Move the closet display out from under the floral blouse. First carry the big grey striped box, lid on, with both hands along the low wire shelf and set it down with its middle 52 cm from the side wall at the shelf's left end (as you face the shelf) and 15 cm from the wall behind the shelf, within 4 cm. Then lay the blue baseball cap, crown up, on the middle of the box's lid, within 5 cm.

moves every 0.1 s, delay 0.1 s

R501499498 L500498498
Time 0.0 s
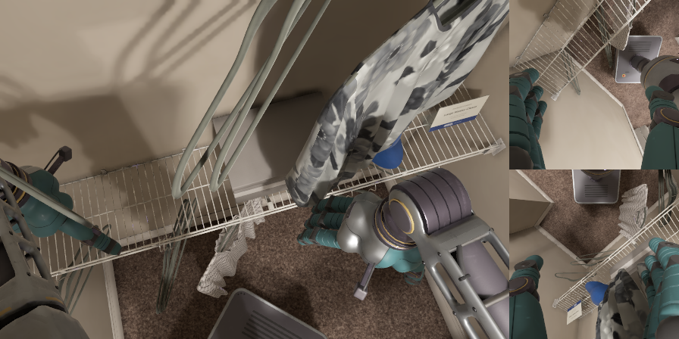C569 R557709288500600500413500549202t500381732i537616735m500616735r463616735e596624183 L395719304500600500588500453202t500620732i537383734m500383734r463383734e465612220

R501501498 L500501498
R500507498e501509501 L500507498e500508500
R500515498e501518501 L501515498e500517500
R500524498e501524501 L501523498e500524500
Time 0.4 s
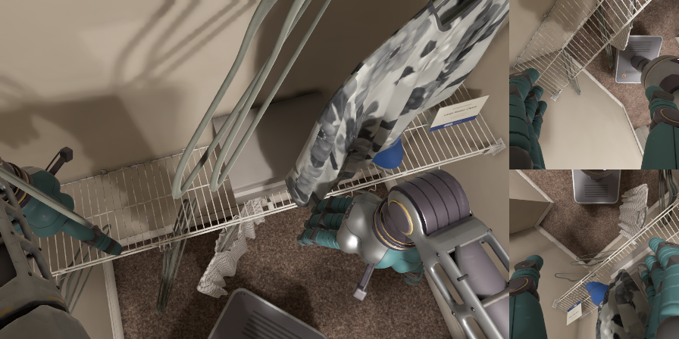C569 R557711288500600500413500549202t500381732i537616735m500616735r463616735e596624183 L394721304500600500588500453202t500620732i537383734m500383734r463383734e465612220

R501527498e501524501 L501527498e499523501
R501524498e501523501 L500524498e499522501
R501521498e501523501 L500521498e500522500
R500519498e501523501 L500518498e500522500
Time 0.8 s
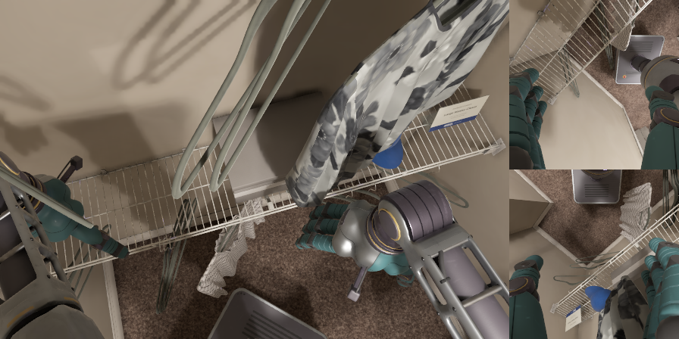C569 R557722288500600500413500549202t500381732i537616735m500616735r463616735e596634183 L395732304500600500588500453202t500620732i537383734m500383734r463383734e465622220

R500521498e501523501 L501521498e500522500
R500520499e501523501 L501520498e500522500
R501515499e501523501 L500515499e501522500
R501507498e501516501 L500507499e501516500
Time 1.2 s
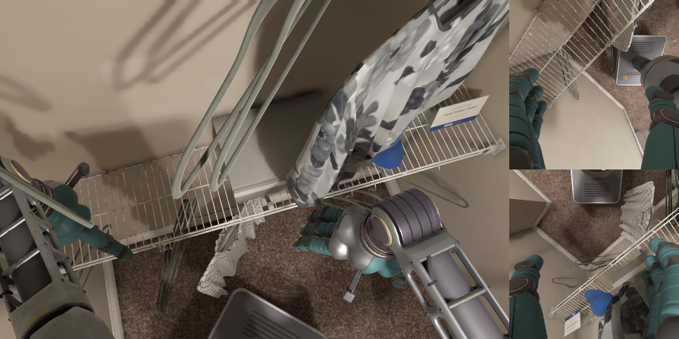C569 R557731288500600500413500549202t500381732i537616735m500616735r463616735e596643183 L395741304500600500588500453202t500620732i537383734m500383734r463383734e465631220

hold
hold
hold
hold
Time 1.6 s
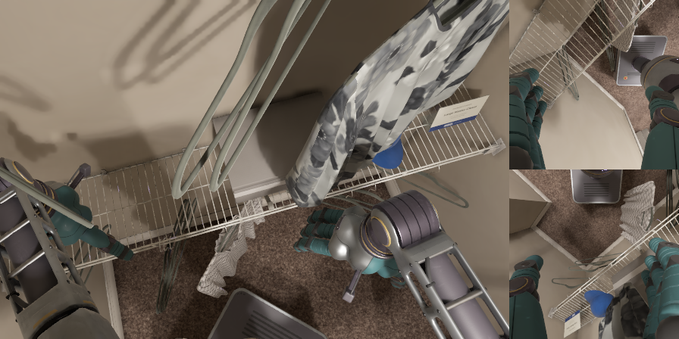C569 R557732288500600500413500549202t500381732i537616735m500616735r463616735e596647183 L395742304500600500588500453202t500620732i537383734m500383734r463383734e465635220

hold
hold
R500500498
R500501498500500501500
R500503497499500502500
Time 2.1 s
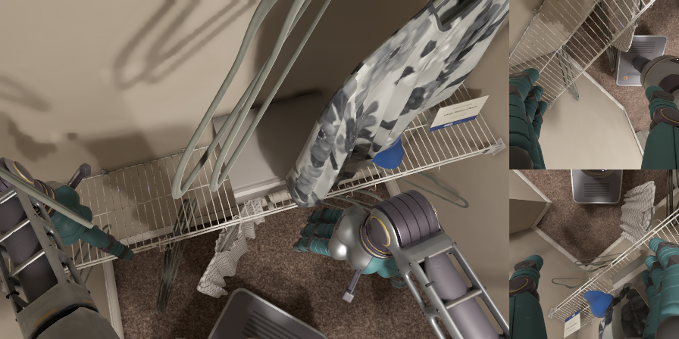C569 R557732288500600500413500549202t500381732i537616735m500616735r463616735e596647183 L395742304500600500588500453202t500620732i537383734m500383734r463383734e465635220

R500505497498500502500e501501504
R500507497497501503500e500500506
R499509497497501504500e500501506
R499510496496501505500e501501506 L500498498
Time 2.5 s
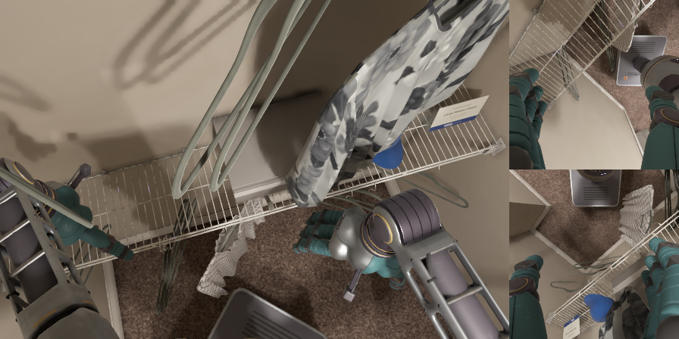C569 R556735287497600497413499549202t500381732i537616735m500616735r463616735e597647184 L395742304500600500588500453202t500620732i537383734m500383734r463383734e465635220

R499512495496501505500e501502507
R499512495496501505500e501501508
R499514495495501506500e501501508
R499515495495502507500e501501509
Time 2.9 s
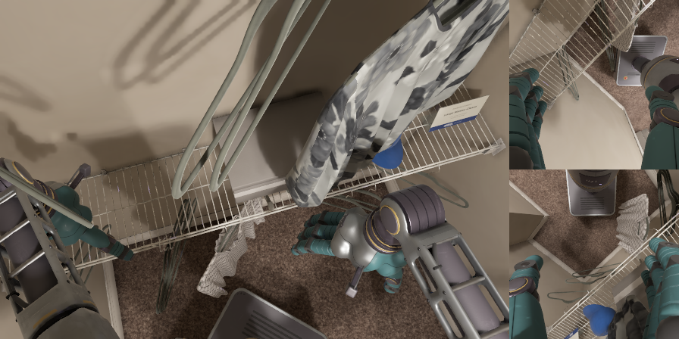C569 R556740286490599491414496550202t500381732i537616735m500616735r463616735e597647187 L395742304500600500588500453202t500620732i537383734m500383734r463383734e465635220

R499515496495503507500e500502510
R499515496495503508500e500502510
R497515496495503508500e499501511
R498516496495503508500e499501511
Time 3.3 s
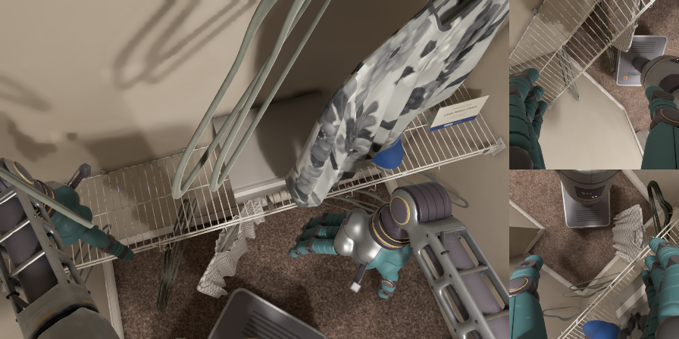C569 R555746285480597484416491553202t500381732i537616735m500616735r463616735e597648190 L395742304500600500588500453202t500620732i537383734m500383734r463383734e465635220

R498516496495504508500e498501511
R499515497495505509500e498501511
R499514498496505508500e497501511
R500514499496505508500e497501512
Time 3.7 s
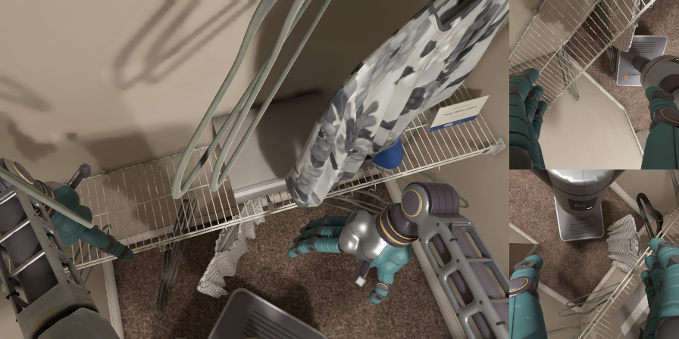C569 R553752284469593478419487558202t500381732i537616735m500616735r463616735e596648195 L395742304500600500588500453202t500620732i537383734m500383734r463383734e465635220

R500514500496506508500e496501512
R501513501497507508500e496500511
R502512502498507507500e495500510
R503511503498507506500e494499510
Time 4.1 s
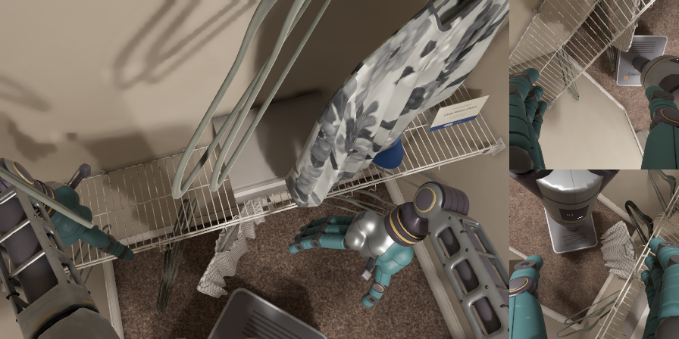C569 R552759284455586476427480566202t500381732i537616735m500616735r463616735e595648199 L395742304500600500588500453202t500620732i537383734m500383734r463383734e465635220

R504510504499508506500e494500510
R505510505499508505500e493499510
R507509505500508505500e493499509
R507508506500508504500e493499509
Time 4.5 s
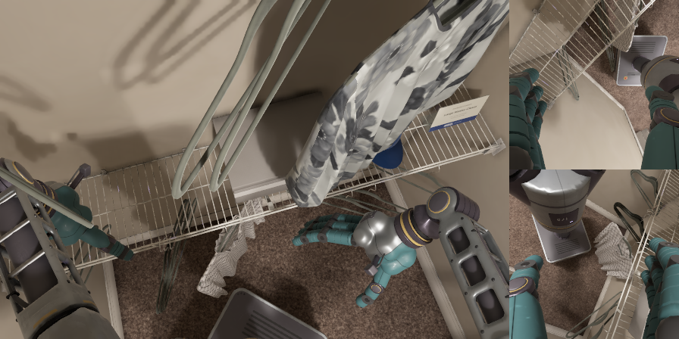C569 R553764287444580479437476574202t500381732i537616735m500616735r463616735e592648203 L395742304500600500588500453202t500620732i537383734m500383734r463383734e465635220

R509507506501508503500e493499508
R509506507501508503500e492499508
R510504507501508503500e492499507
R511504507501507502500e492499507
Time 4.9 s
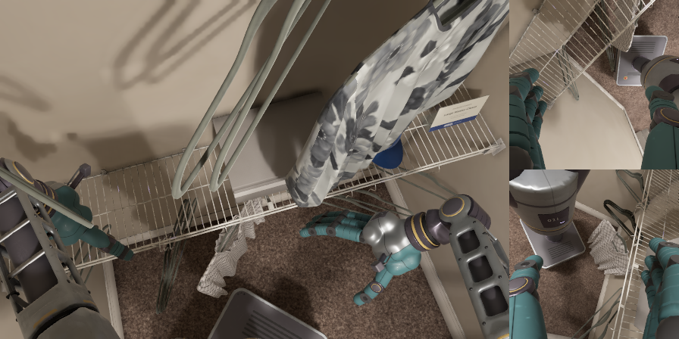C569 R556767290437577486447472580202t500381732i537616735m500616735r463616735e590648206 L395742304500600500588500453202t500620732i537383734m500383734r463383734e465635220

R512503507502507501500e492499506
R511503506502507501500e493499505
R511502505502506501500e493499505
R510501505502505500500e494499505
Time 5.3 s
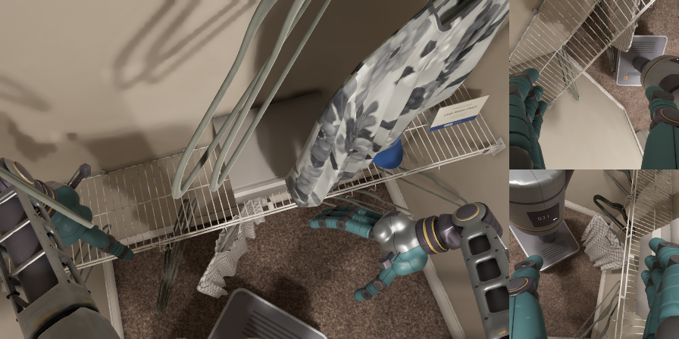C569 R561769294434575494457469585202t500381732i537616735m500616735r463616735e587647208 L395742304500600500588500453202t500620732i537383734m500383734r463383734e465635220

R510500505502505500500e494499504
R509500504501505500500e495499503
R508500503501504500500e495499503
R507500502501503499500e496499503
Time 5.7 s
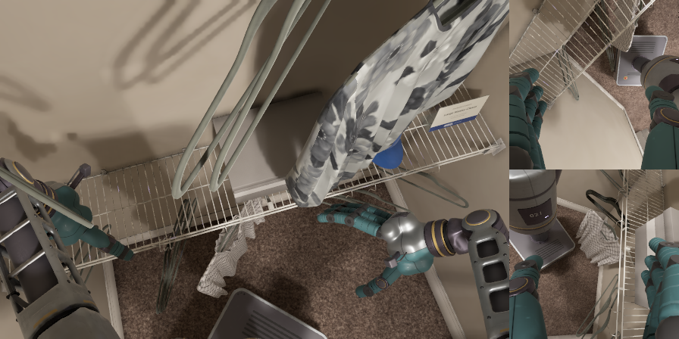C569 R565770297433574500464467587202t500381732i537616735m500616735r463616735e584647209 L395742304500600500588500453202t500620732i537383734m500383734r463383734e465635220

R505499501501502499500e497499502
R503499500501502500500e498500502
hold
R501499499
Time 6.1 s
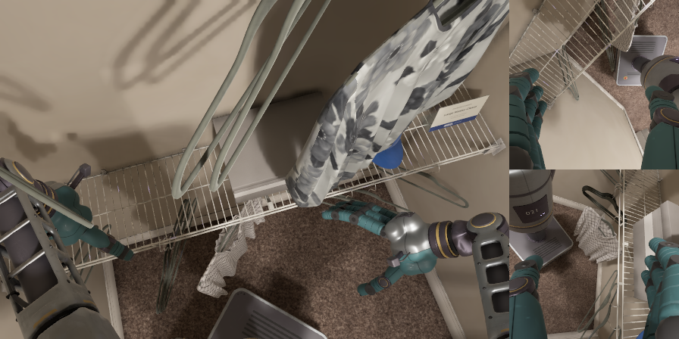C569 R567770298433574504467465588202t500381732i537616735m500616735r463616735e583646210 L395742304500600500588500453202t500620732i537383734m500383734r463383734e465635220

hold
hold
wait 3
R500498497
R500497497
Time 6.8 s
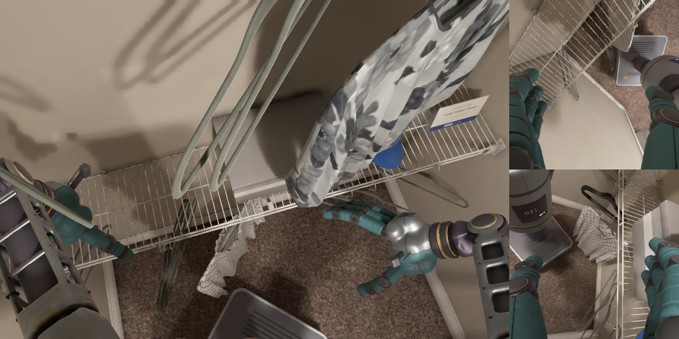C569 R567770298433574504467465588202t500381732i537616735m500616735r463616735e583646210 L395742304500600500588500453202t500620732i537383734m500383734r463383734e465635220

hold
hold
hold
R501500499500500501500 L503499500501499499500
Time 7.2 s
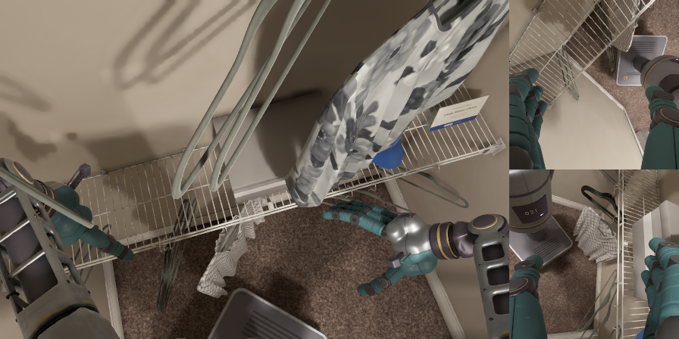C569 R567770298433574504467465588202t500381732i537616735m500616735r463616735e583646209 L395742304500600500588500453202t500620732i537383734m500383734r463383734e465635220

R502501499500501502500 L507500502
R503504500499503504500 L514502506502498497500
R504506501499505506500 L520504510502497496500
R506509502498507508500 L527505515503495494500
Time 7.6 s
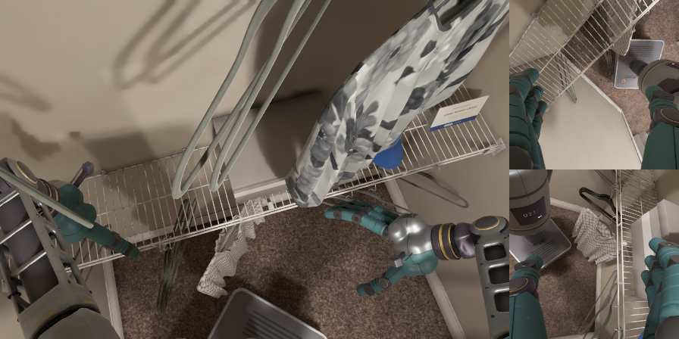C569 R567771298430571505471465589202t500381732i537616735m500616735r463616735e584647211 L398743306503600502589498455202t500620732i537383734m500383734r463383734e465635220

R507511502498508510500 L533507518504494492500
R507513503498509512500 L539508521505493490500e498500501
R507515503497510513500 L542509523506492490500e498500502
R508515504497510514500 L544510524506492489500e498500501
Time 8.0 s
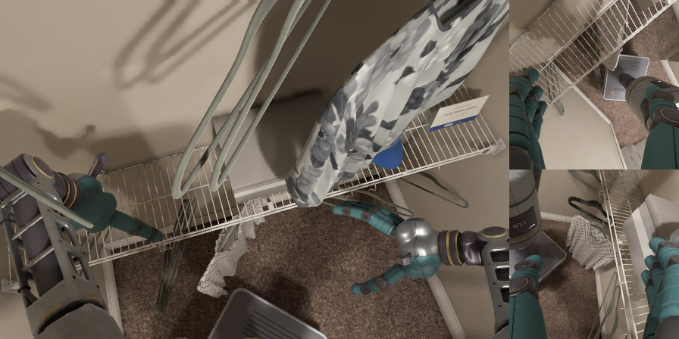C569 R570776300421561511486465593202t500381732i537616735m500616735r463616735e589651217 L412746315513599507592491463202t500620732i537383734m500383734r463383734e464635220

R508515504497510514500 L544510524506492489500
R507515505498511513500 L543510524506492489500
R506515506497511513500 L543509524507491489500
R505515508497511513500 L544509524507492489500
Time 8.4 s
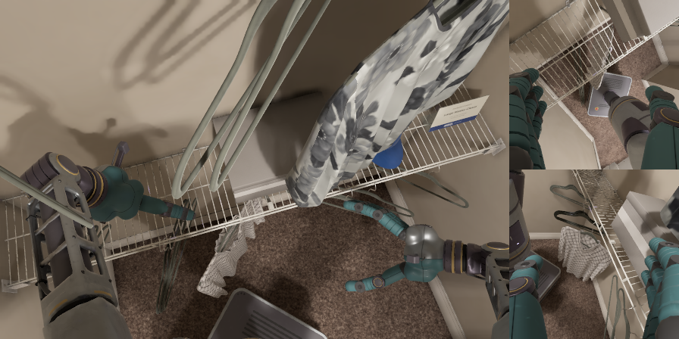C569 R572782303413545521506468595202t500381732i537616735m500616735r463616735e597660225 L430751326525596515594480473202t500620732i537383734m500383734r463383734e463635220

R504516511497510513500 L544510524507492489500e495500500
R503515515497510513500 L544510525507492489500e494500502
R502516518497511513500 L543510525507491489500e493500501
R501515520497511513500 L544510524507491489500e489500501
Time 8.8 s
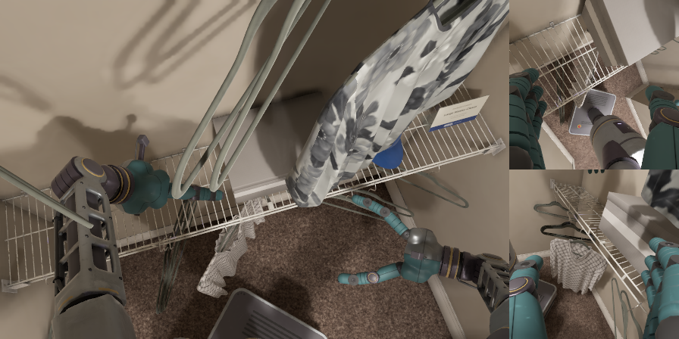C569 R574788309410530531524476594202t500381732i537616735m500616735r463616735e606670234 L449756337535590526593469482202t500620732i537383734m500383734r463383734e461635220

R500515521498511513500 L543510523507491489500e487500502
R499515522498511513500e515532522 L543509523507492489500e485500504
R500515522497511513500 L543509523507492489500e482500506
R499514521497511512500 L541509522506492490500e480501508
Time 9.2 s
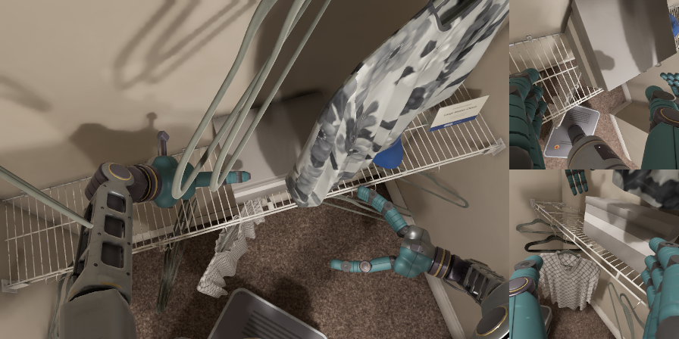C569 R574794319411514543541486590202t500381732i537616735m500616735r463616735e613682242 L467760347544582536589457490202t500620732i537383734m500383734r463383735e457634222

R499512519497510511500 L537508520506492491500e479501509
R499510515498508509500 L530506516505493492500e480502510
R499507511499507507500 L523505512505495493500e481502510
R499505507499505505500 L516502508504497495500
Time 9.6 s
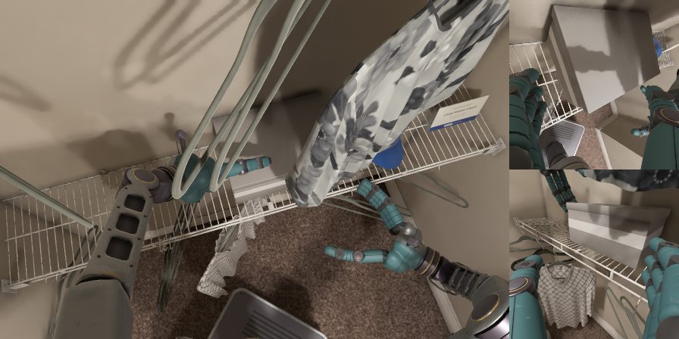C569 R574799327415503553553497585202t500381732i537616735m500616735r463616735e617693248 L481764356549575545585447496202t500620732i537383734m500383735r463383735e449635225

R499502504499503503500 L510501504503498497500
hold
L501498500
hold
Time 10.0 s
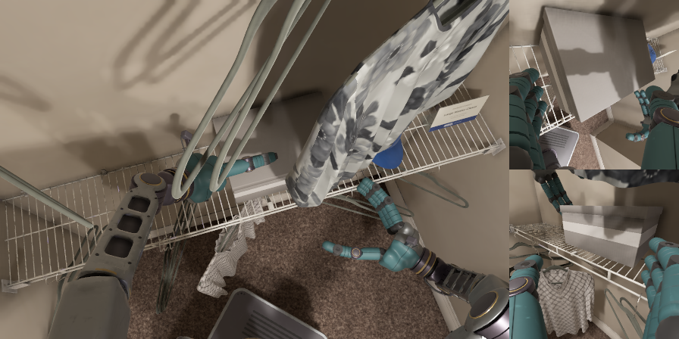C569 R574800329417500556556500583202t500381732i537616735m500616735r463616735e619696249 L485765358550572549583444496202t500620732i537383734m500383735r463383735e446635227

R499499499
hold
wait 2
R499498499 L499497497
hold
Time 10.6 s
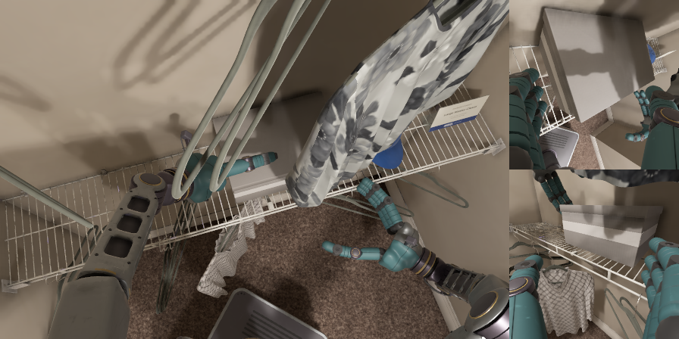C569 R574801329417500556556500583202t500381732i537616735m500616735r463616735e619696249 L485765358550571549583444496202t500620732i537383734m500383735r463383735e446635227

hold
R500498499
hold
hold
R498498504 L500499500
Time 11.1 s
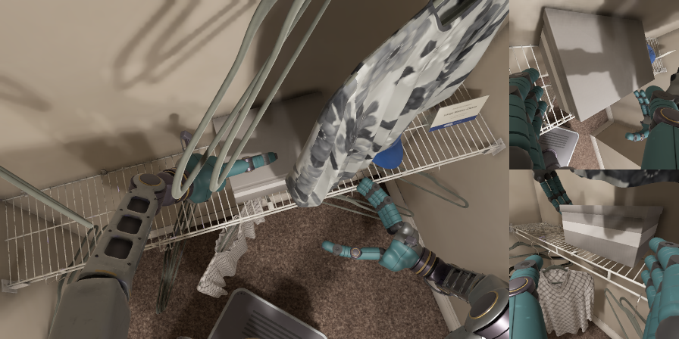C569 R574801329417500556556500583202t500381732i537616735m500616735r463616735e618696249 L485765358550571549583444496202t500620732i537383734m500383735r463383735e446635226

R495499511 L501501501
R490499522 L503505504500499500500
R486500532 L504508506
R483500541e487511520 L505510508
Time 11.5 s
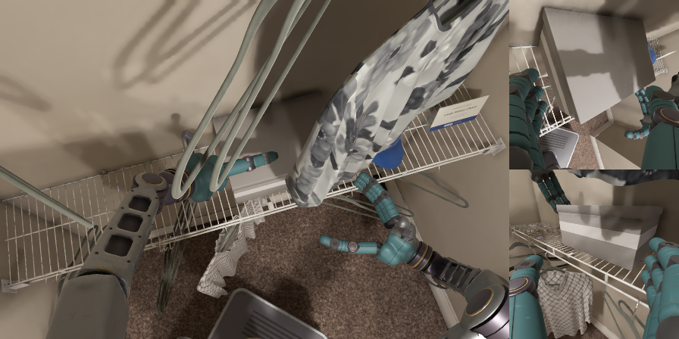C569 R572800335417500555555500583202t500381732i537616735m500616735r463616735e617697251 L486766359550571549583444497202t500620732i537383734m500383735r463383735e445635228

R481500547e485512522 L505511510
R479499549e484513522 L506511510
R480499549e484514521 L507511509
R481500547 L507511508
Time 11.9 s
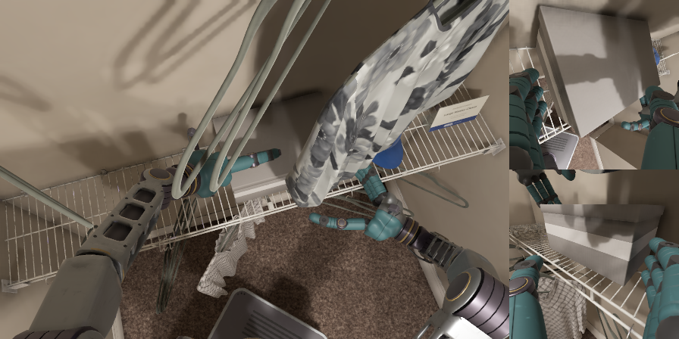C569 R564801354416500554554500584202t500381732i537616735m500616735r463616735e612702259 L488772364550572549583444497202t500620732i537383734m500383735r463383735e438637235

R481499544 L508510508
R482499536 L508508507500499499500
R483499526500502500500 L509505506
R486498513 L511502504
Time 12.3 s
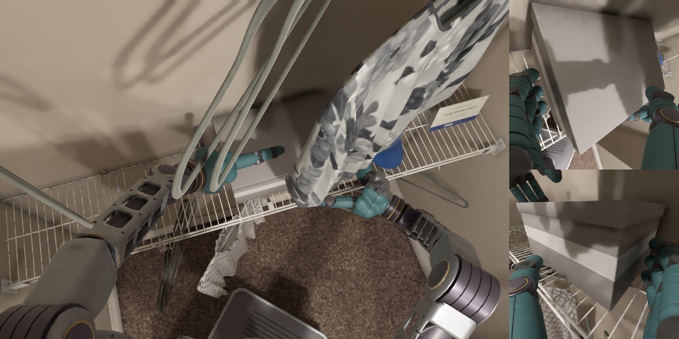C569 R556802371416500554554500584202t500381732i537616735m500616735r463616735e606707266 L491777368550571549583444497202t500620732i537383734m500383735r463383735e431639242

R487498503 L514499502
R489499497 L513498501
R489498495e493497503 L511497501
R491498495 L510497500
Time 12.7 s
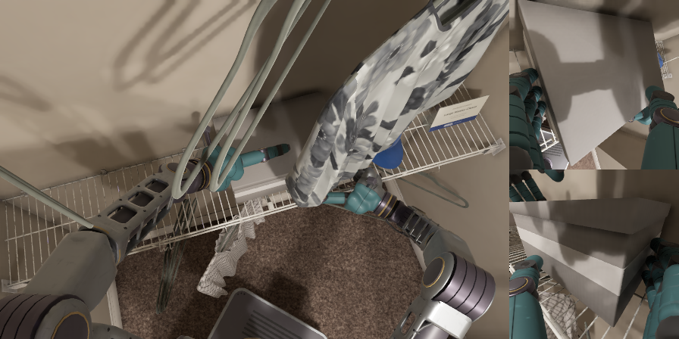C569 R551802373417500556556500583202t500381732i537619734m500618734r463618734e604707268 L495777370549572549583444498202t500620732i537381734m500381734r463382734e428641246

R492497496i500497501 L508496500i500503501m500503501r500503501
R494494495i500495502m500495502r500496502 L507494498501501499500i500505502m500505502r500505502
R495491494i500493503m500494502r500495502 L507491497i500506502m500506502r500506502
R496487493i500492503m500493503r500494502 L506488495i500507503m500507503r500507503
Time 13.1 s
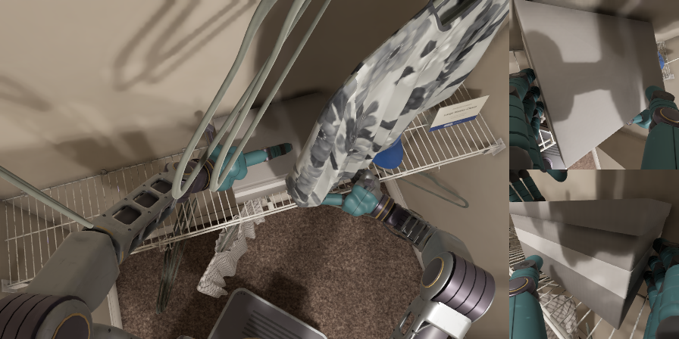C569 R550801373418500558558501582202t500381732i537622733m500621733r463621733e603705267 L497777370548573550584446499202t500620732i537379733m500379733r463379733e429641246

R496486494i500491503m500492503r500493502 L506486494i500508503m500508503r500508503
R496488494i500491504m500491503r500492503 L505488496i500509504m500509504r500509504
R495491496i500490504m500491503r500492503 L506491497i500510504m500510504r500510504
Rr500492503 Lm500510504r500510504
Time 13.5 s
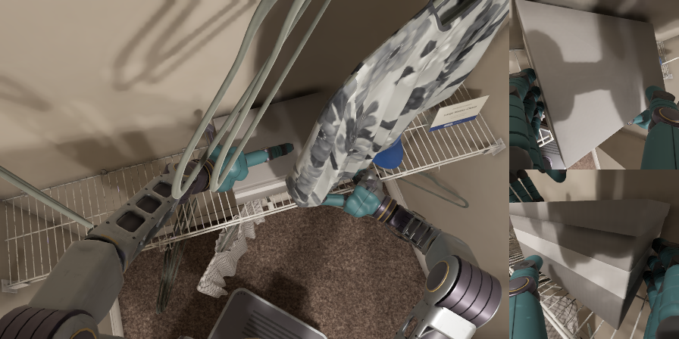C569 R551798371419500558558501581202t500380732i537620733m500619733r463619733e603702265 L497773368547573550584446499202t500620732i537380733m500380733r463380733e432639242

Ri500490504m500491504r500492503 Li500510503m500510504r500510504
Lm500510504r500511504
Ri500489504r500492503 Lm500510504
Ri500489504m500490504r500491504 Li500510503m500510503
R491496496 L504495499m500510503r500511504
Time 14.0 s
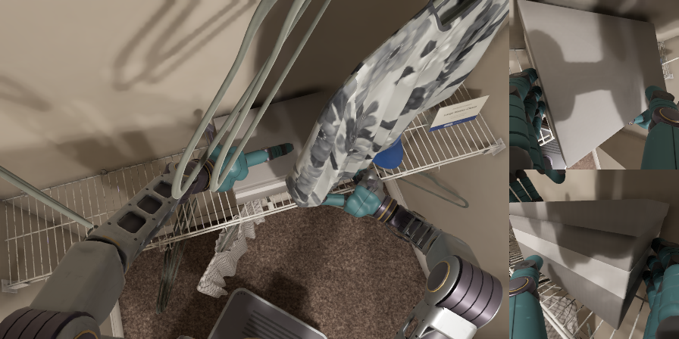C569 R551798371419500559559501581202t500381732i537619734m500619734r463618734e603701265 L497773368547573550584446500202t500619732i537382734m500382734r463382734e433639241

R487496495i500488504 L501495498i500509504m500510503
R480496493m500490503 L494496496
R472496490m500490503 L487496493
R463496487i500488504r500492502 L477496490
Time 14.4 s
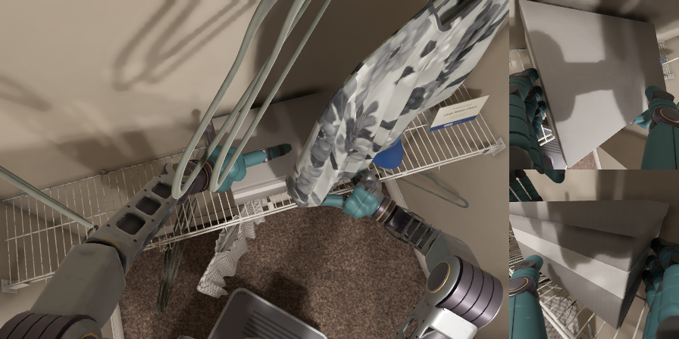C569 R549798370419500559559501581202t500381732i537618734m500617735r463617735e602700265 L495773367546573550585447499202t500619732i537383735m500383734r463383734e434638239

R454496485 L469496487
R447496482e480494508 L462497484e504498495
R441495480m500491503 L456497483i500508502r500511503e504499496
R438495479 L453497483e502499498
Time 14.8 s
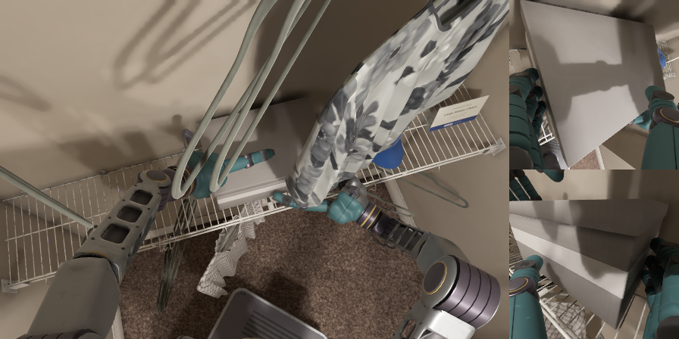C569 R535798366420500560560501580202t500381732i537617734m500616735r463616735e598697265 L481773363547573550584446499202t500619732i537383735m500383734r463383734e439637233

R437495479r500494502 L452497482m500509503e498501501
R438494479 L452496482e496501504
R438494479 L452495481e494501506
R438492478m500492503 L453494481i500507502r500510504e493501507
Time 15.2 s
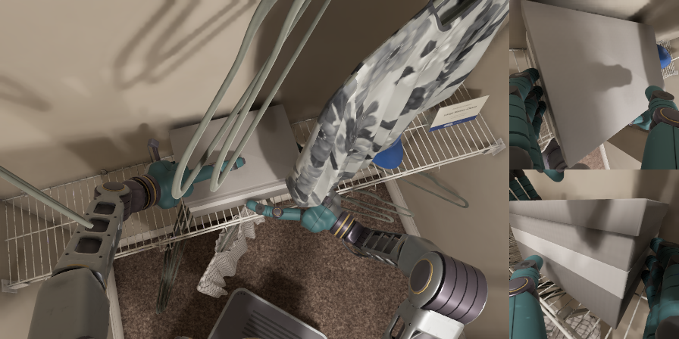C569 R514797358420500560560501580202t500381732i537617734m500616735r463616735e591692266 L459772356547573550584446499202t500619732i537384735m500384735r463383734e442636230

R438491478501494499500r500495502 L453493481i500506502e491502509
R438490478 L453492482e488503510
R438489478 L452492482e485504512
R438491478r500495502 L452493482
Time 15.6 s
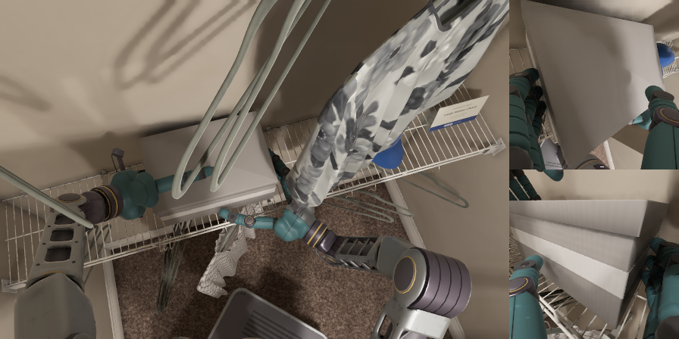C569 R492795351420500560560501580202t500381732i537617734m500616735r463616735e582689268 L438770348547573550584446499202t500619732i537384735m500384735r463383734e443636231

R438493478i500488504r500496502 L452495481m500508503
R439495478 L453497481i500505502
R440498478502494499500 L454500482
R443500479r500496501 L457503483r500511504
